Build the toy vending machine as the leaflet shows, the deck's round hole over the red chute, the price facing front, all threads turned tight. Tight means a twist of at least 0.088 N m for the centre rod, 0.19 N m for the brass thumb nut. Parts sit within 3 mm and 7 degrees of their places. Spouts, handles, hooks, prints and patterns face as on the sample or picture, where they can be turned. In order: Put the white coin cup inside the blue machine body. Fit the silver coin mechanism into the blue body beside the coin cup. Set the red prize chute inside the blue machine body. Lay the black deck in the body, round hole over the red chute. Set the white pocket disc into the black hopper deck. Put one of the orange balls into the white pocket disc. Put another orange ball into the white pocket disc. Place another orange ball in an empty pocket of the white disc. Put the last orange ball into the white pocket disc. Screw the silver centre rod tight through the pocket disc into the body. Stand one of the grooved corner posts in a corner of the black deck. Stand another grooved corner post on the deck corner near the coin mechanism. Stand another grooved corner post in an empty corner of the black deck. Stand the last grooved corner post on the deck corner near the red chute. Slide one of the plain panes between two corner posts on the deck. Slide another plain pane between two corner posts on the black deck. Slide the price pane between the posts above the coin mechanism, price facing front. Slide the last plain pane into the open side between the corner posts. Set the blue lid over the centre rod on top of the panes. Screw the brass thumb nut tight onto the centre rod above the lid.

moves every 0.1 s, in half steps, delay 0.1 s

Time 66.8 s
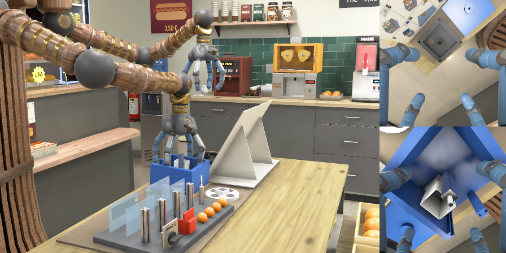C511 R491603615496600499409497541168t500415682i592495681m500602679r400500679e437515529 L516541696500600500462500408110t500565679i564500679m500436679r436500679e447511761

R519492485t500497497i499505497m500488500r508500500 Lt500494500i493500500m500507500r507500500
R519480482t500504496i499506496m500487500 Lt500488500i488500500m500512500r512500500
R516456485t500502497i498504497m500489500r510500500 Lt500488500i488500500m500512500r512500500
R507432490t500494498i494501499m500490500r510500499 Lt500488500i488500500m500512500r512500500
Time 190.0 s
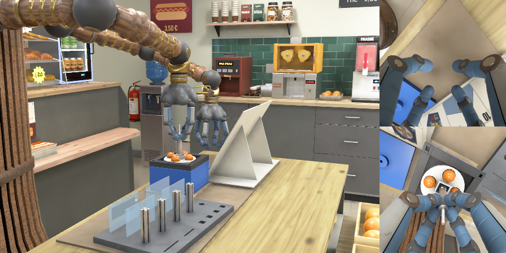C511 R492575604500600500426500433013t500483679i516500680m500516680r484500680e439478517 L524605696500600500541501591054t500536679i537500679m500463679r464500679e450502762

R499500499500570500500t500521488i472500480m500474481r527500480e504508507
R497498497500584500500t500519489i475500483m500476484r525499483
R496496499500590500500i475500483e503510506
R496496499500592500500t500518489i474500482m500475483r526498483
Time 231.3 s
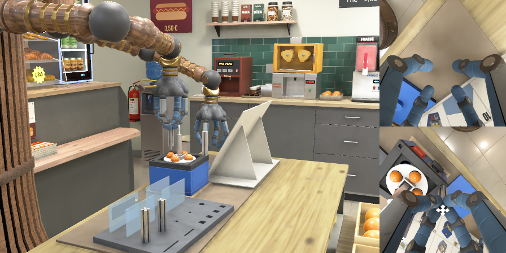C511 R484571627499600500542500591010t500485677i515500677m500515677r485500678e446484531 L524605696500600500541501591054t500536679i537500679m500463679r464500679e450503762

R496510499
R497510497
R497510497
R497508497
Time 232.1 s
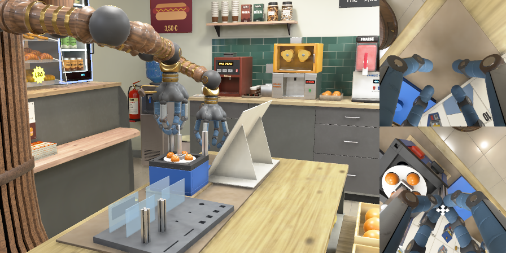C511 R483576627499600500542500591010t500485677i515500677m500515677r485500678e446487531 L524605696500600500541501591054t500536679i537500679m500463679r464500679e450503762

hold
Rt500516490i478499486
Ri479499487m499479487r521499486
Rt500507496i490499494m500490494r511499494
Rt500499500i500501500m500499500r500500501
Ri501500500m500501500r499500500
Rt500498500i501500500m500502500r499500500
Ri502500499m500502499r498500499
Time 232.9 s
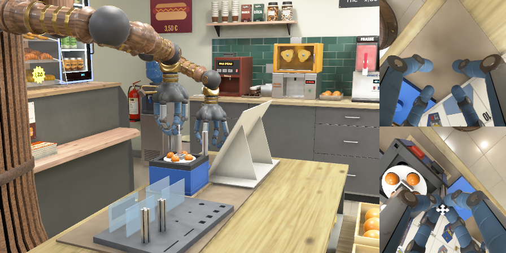C511 R483576627499600500542500591014t500483678i517500678m500517678r483499679e446487531 L524605696500600500541501591054t500536679i537500679m500463679r464500679e450502762

Rt500497499i503500499m500503499r497500499
Rt500494500i506500500m500506500r493500499
Rt500495501m500505502r494500501
Rt500496502i504500502m500504502
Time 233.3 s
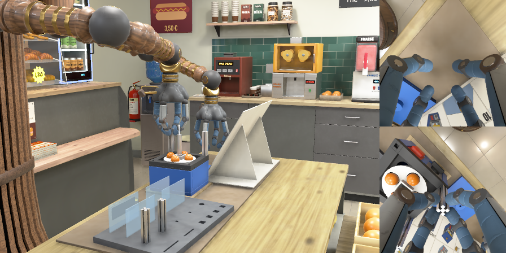C511 R483576627499600500542500591024t500478678i522500677m500522677r478499677e446487531 L524605696500600500541501591054t500536679i537500679m500463679r464500679e450503762

Rt500498501m500502501
R499490499i501500501
R499476499m500501500
R497460494
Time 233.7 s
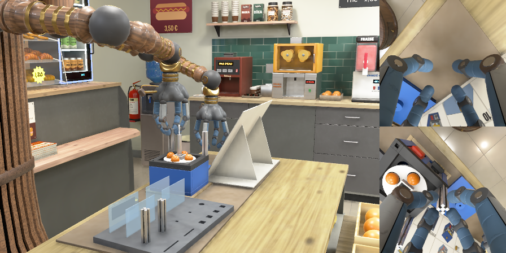C511 R484574627499600500542500591028t500476679i524500679m500524678r476499679e446486531 L524605696500600500541501591054t500536679i537500679m500463679r464500679e450502762

R496446490e500472494
R496440473e493462479
R497440448500502500500
R497452419
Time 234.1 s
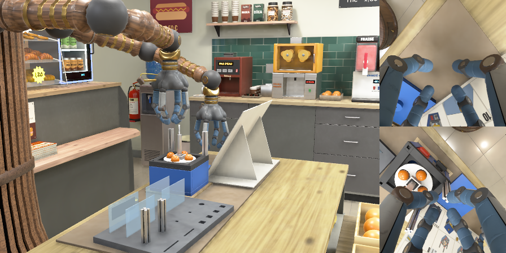C511 R483562621500600500542500591029t500476679i524500679m500524679r476499679e444478525 L524605696500600500541501591054t500536679i537500679m500463679r464500679e450503762

R496468395500502500500e456482426
R498486383e446488419
R498504380500502500500e443502424
R496520381e439508426
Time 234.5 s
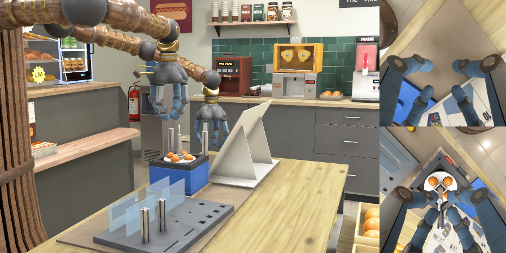C511 R483558596500600500543500590029t500476679i524500679m500524679r476499679e431476506 L524605695500600500541500591054t500536679i537500679m500463679r464500679e450502762

R496526384499504501500e439512434 Le506504492
R497528385e440516441
R497530385500502500500e437514444
R496536384500502500500e439516451
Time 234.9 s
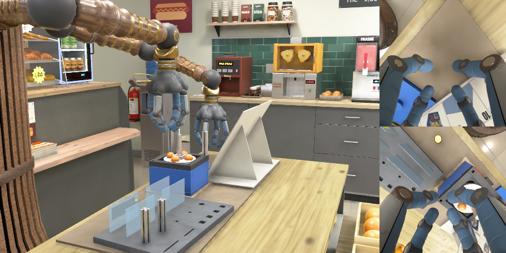C511 R483565571500600501545500589029t500476679i524500679m500524679r476499679e416478491 L524605696500600500541501591054t500536679i537500679m500463679r464500679e450502762

R496534384e443514455
R496534387499502499500e443514461
R496534387499504499500e448514467
R499532387e450514471
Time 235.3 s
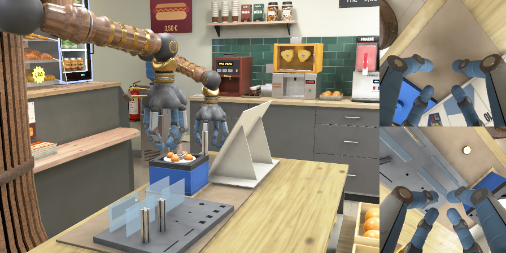C511 R483573545500600501547499588029t500476679i524500679m500524679r476499679e402481481 L525604695500600500541500591054t500536679i537500679m500463679r464500679e450502762

R497536388e455520477
R497534388497502500500e458512480
R496538390497504500500e466518485
R497538400e469522488
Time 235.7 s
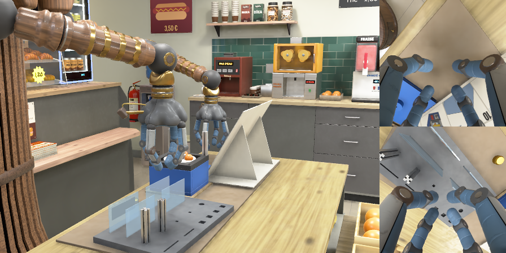C511 R482582519500600500548500588029t500476679i524500679m500524679r476499679e391484476 L524605695500600500541500591054t500536679i537500679m500463679r464500679e450503762

R497540414499502499500e480524494
R498542438e492526500
R498540463e501526504
R497538483e510524507
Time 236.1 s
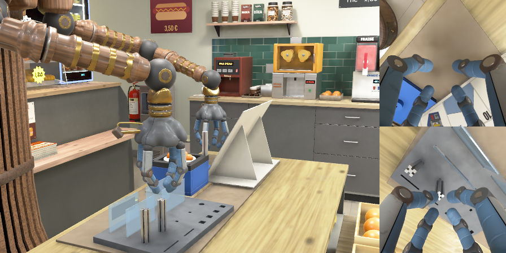C511 R482591505500600500549500587029t500476679i524500679m500524679r476499679e386490475 L524605695500600500541500591054t500536679i537500679m500463679r464500679e450502762

R499536496e510520507
R497530503
R497524503
R499516501
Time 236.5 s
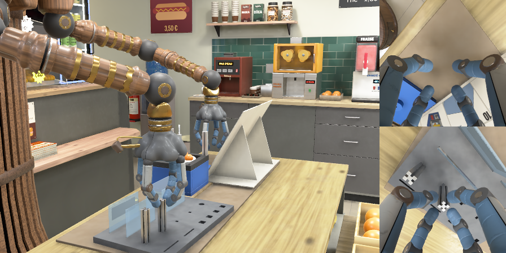C511 R482599504500600500549500587029t500476679i524500679m500524679r476499679e387494475 L524605695500600500541500591054t500536679i537500679m500463679r464500679e450503762

hold
hold
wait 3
R499496504
hold
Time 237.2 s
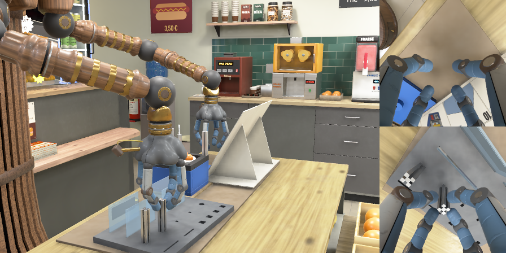C511 R482600504500600500549500587029t500476679i524500679m500524679r476499679e387494476 L524605695500600500541500591054t500536679i537500679m500463679r464500679e450503762

hold
hold
Rt500506500i494500500m500494500r506501500
Rt500511500i489500500m500489500r512501500
Rt500507500i494500500m500493500r506500500
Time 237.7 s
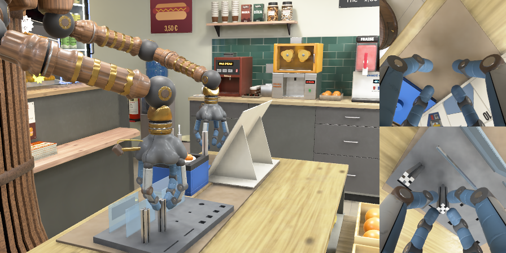C511 R482599504500600500549500587024t500479679i522500679m500522679r478500679e387494476 L524605695500600500541500591054t500536679i537500679m500463679r464500679e450503762

Rt500505498i491500496m500491496r509500496
Rt500511493i482500489m500483489r517500489
Rt500517489i474500483m500475483r526500483
R499490501t500517490m500476485
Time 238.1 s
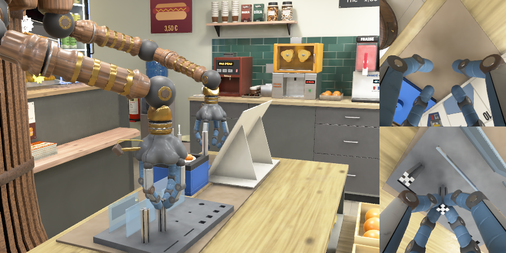C511 R482599504500600500549500587011t500485678i516500678m500515678r485500678e387494476 L524605695500600500541500591054t500536679i537500679m500463679r464500679e450503762

R499476501m500477486r524500485
R497460503
R497448506
R501444521e516470502
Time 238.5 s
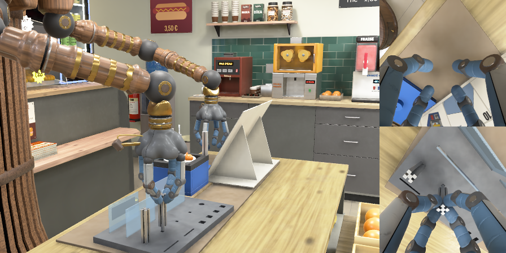C511 R482593504500600499549500587010t500485678i515500678m500515678r485500678e386490475 L524605695500600500541500591054t500536679i537500679m500463679r464500679e450503762

R509446544e527470507
R516448571501498501500e539478515
R518452591501496501500e552482522
R521456605e560482528
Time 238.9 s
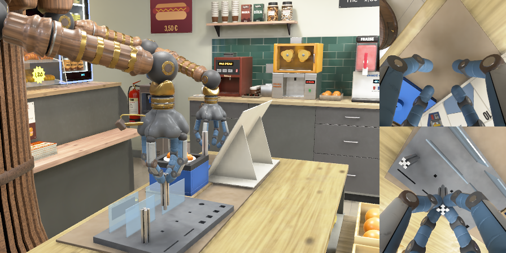C511 R485582516500600500548500588010t500485678i515500678m500515678r485500678e393484477 L524605695500600500541500591054t500536679i537500679m500463679r464500679e450503762

R524460611500498500500e567490535
R524466614500496500500e574492542
R524470614500496500500e577492548
R524474614500496500500e576498552
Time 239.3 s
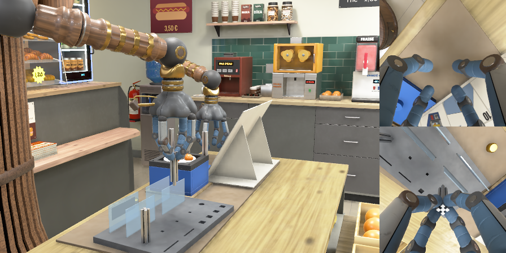C511 R491574540500600499546501589010t500485678i515500678m500515678r485500678e408481485 L524605695500600500541500591054t500536679i537500679m500463679r464500679e450503762

R525476615e576502558
R522482612501496499500e573502560
R521484605e570500563
R518486591500498500500
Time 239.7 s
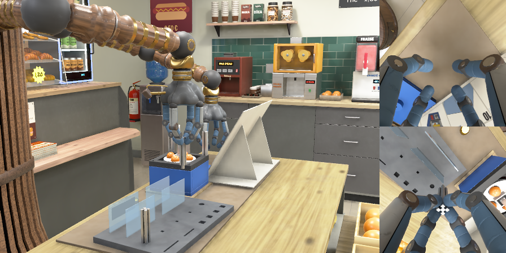C511 R497570565500600499543501590010t500485678i515500678m500515678r485500678e423480497 L524605695500600500541500591054t500536679i537500679m500463679r464500679e450503762

R514486575501496501500
R509492552
R502500528
R500502511
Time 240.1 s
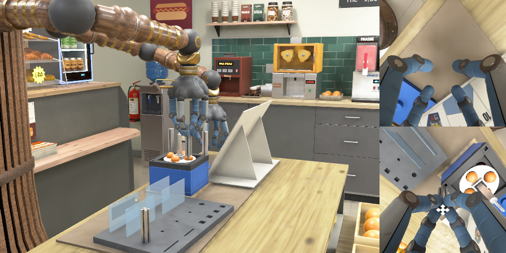C511 R500568580499600499542501591010t500485678i515500678m500515678r485500678e430481505 L525605696500600500541501591054t500536679i537500679m500463679r464500679e450503762

R499500501
R499498499501500499500
hold
hold
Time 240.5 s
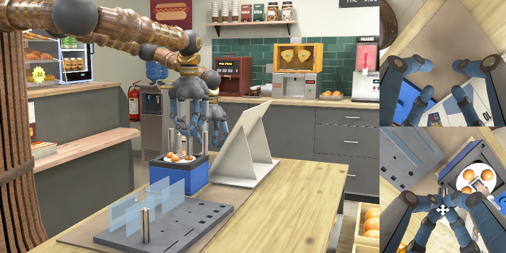C511 R500568581499600500542500591010t500485678i515500678m500515678r485500678e430481505 L524605696500600500541500591054t500536679i537500679m500463679r464500679e450503762

Rt500516490i476499485r523500486
R496498499
R496500496
hold
hold
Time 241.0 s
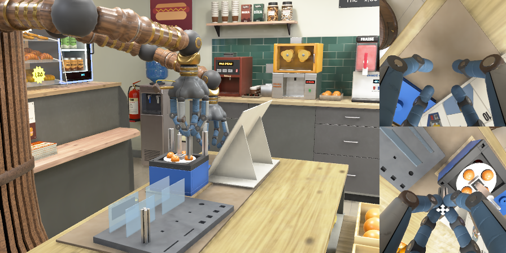C511 R500568581500600500542500591010t500485678i515500678m500515678r485500678e430481505 L524605696500600500541500591054t500536679i537500679m500463679r464500679e450503762

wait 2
R497500497
R497504497
R499508499e507498507
R497508500e506500506
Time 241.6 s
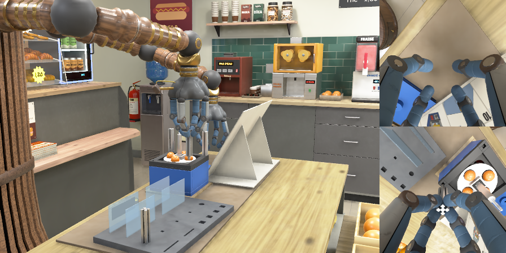C511 R500569581500600500542500591010t500485678i515500678m500515678r485500678e430481505 L524605696500600500541500591054t500536679i537500679m500463679r464500679e450503762

R497508500
R496508499
R496510499
R499510499
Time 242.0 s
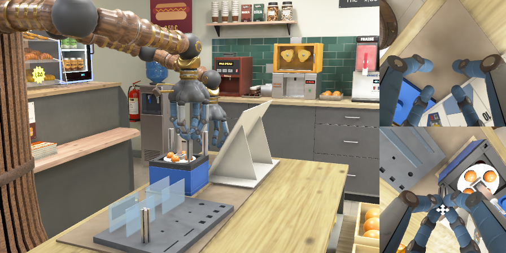C511 R500572581500600500542500591010t500485678i515500678m500515678r485500678e430483505 L524605696500600500541500591054t500536679i537500679m500463679r464500679e450503762

R499510499
R499510499
R497510500
R496508499
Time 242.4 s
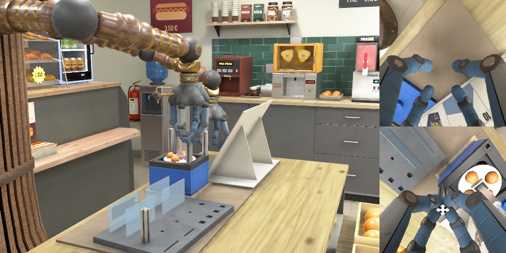C511 R500574581500600500542500591010t500485678i515500678m500515678r485500678e430484505 L524605696500600500541500591054t500536679i537500679m500463679r464500679e450503762

R496508499
R497508500
hold
R499500499499500499500
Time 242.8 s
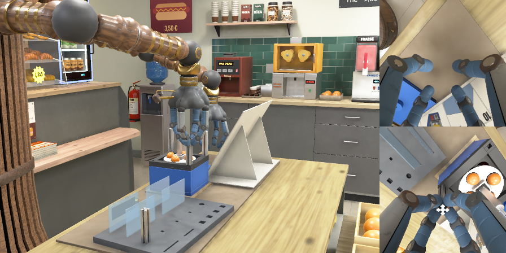C511 R500576581500600500542500591010t500485678i515500678m500515678r485500678e430485505 L524605696500600500541500591054t500536679i537500679m500463679r464500679e450503762

R497500497
hold
Rt500509495i486499493m500487493r513500493
Rt500501499i499500499m500499499r501500499
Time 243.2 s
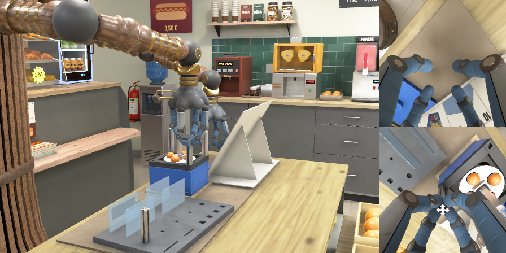C511 R500576581500600499542500591011t500485678i516500678m500516678r485500678e430485505 L524605696500600500541500591054t500536679i537500679m500463679r464500679e450503762

Rt500499500i501500500m500501500r499500500
Rt500499500i501500500m500501500r499500500
Rt500498500i502500500m500502500r498500500
Rt500498500i502500500m500502500r498500500
Rt500493500i507500500m500506500r493500500
Rm500506500
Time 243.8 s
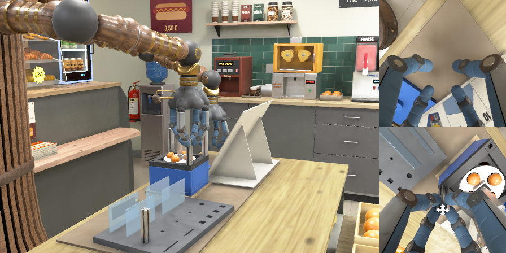C511 R500576581500600499542501591017t500482678i518500678m500518678r482500678e430485505 L524605696500600500541500591054t500536679i537500679m500463679r464500679e450503762

R497498500
Rt500498501m500503501
R497492500
R497480500
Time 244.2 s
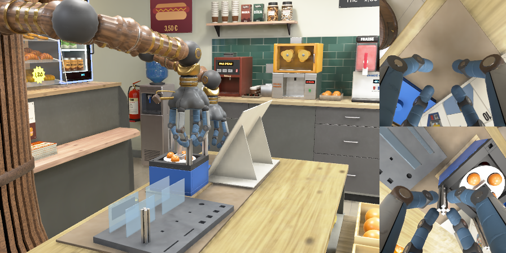C511 R500576581500600499542501591029t500476679i524500679m500524678r476500678e430485505 L524605696500600500541500591054t500536679i537500679m500463679r464500679e450503762

R496468496
R495458489
R489458474
R484468452e475482471
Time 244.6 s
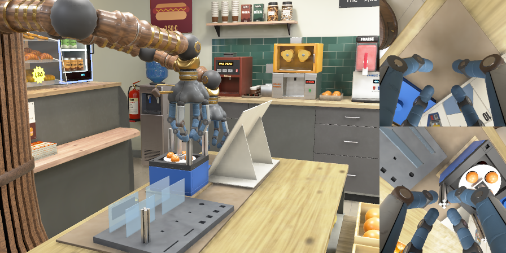C511 R500569579500600499542500591029t500476679i524500679m500525679r476500678e428481503 L524605696500600500541501591054t500536679i537500679m500463679r464500679e450503762

R477482428501502501500e461486457
R470498406501504501500e447498448
R468512395e439508445
R468518389500502500500e434506447
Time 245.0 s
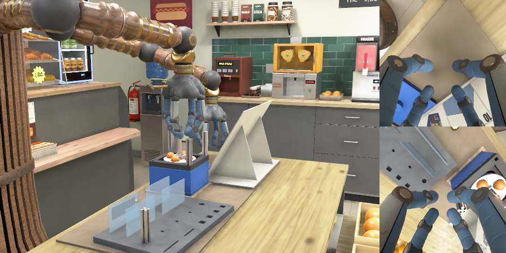C511 R495566562500600500544500590029t500476679i524500679m500525679r476500678e416479491 L525605696500600500541500591054t500536679i537500679m500463679r464500679e450503762

R465528389500502500500e433516451
R466528391500504500500e436512457
R466528391e440514464
R466530391e441516468
